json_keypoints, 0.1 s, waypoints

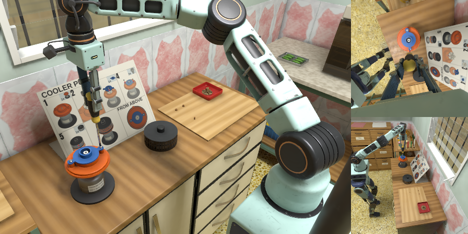R 564 217 1189, 1 -1 -100, 100 1 1, 32. Base. Camera -81 547 1637, 56 -59 -59, -71 -70 3
{"arm": {"points": [563.3, 217.9, 1309.1, 537.9, 217.0, 1188.9, 589.9, 217.3, 1189.2]}, "base": [0.0, 0.0, 0.000]}

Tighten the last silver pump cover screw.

{"arm": {"points": [563.2, 215.8, 1309.0, 544.4, 205.8, 1189.0, 582.9, 225.3, 1189.1]}, "base": [0.0, -0.6, 0.000]}
